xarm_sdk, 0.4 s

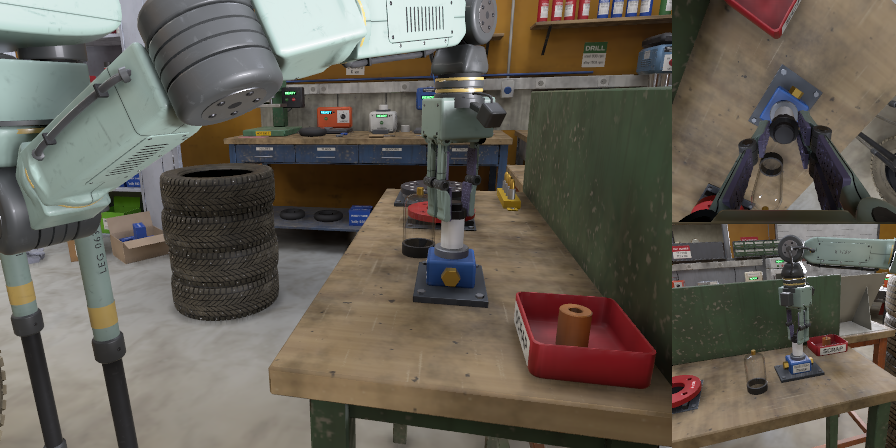R 681 309 1005, 1 -1 -100, -69 -73 0, 34. Camera 826 -339 1157, -44 86 -27, 89 45 -2
arm.set_servo_cartesian([681.4, 309.4, 1005.3, 180.0, -0.5, -43.3])
arm.set_gripper_position(242)

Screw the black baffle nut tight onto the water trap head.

arm.set_servo_cartesian([681.0, 310.3, 1005.2, 180.1, -0.1, -61.9])
arm.set_gripper_position(200)
